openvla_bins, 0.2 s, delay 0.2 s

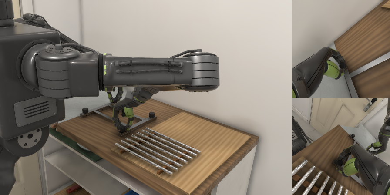R -86 110 1043, -4 93 36, -83 -23 50, 18, tips 15 30 124, 24 62 125, 7 64 125, -10 40 60, -21 40 54. L -150 7 1302, -5 93 36, -64 25 -72, 18, tips 16 -30 124, 24 -62 125, 6 -64 125, -10 -41 59, -21 -40 54. Base. Camera 524, 4 -93 -37

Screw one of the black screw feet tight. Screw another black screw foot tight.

128 128 127 127 153 138 9 128 127 128 128 129 128 128 128 128 128 128 128 128 128 128 128 127 128 127 166 143 9 128 129 128 128 128 128 128 128 128 128 127 127 128 128 128 128 128 128
